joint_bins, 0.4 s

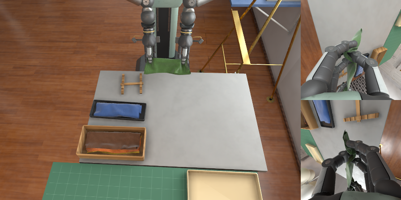R joints 121 22 -111 111 -67 -8 -3, 592 -63 937, 51 5 -86, -86 0 -51, 0, tips 0 -4 144, 23 -1 143, 0 11 149, -23 -2 143. L joints 119 32 -110 114 -69 -10 -10, 599 121 939, 52 -4 -85, 85 -1 53, 0, tips 0 1 144, 23 5 143, 0 -16 149, -23 6 143. Torso joints 604. Base. Camera 1456 16 1870, -54 -6 -84, -5 100 -4

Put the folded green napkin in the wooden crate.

135 146 124 123 130 139 106 0 128 128 128 128 128 128 128 128 128 128 128 128 128 104 135 102 123 143 128 0 128 128 128 128 128 128 128 128 128 128 128 128 129 128 128 128
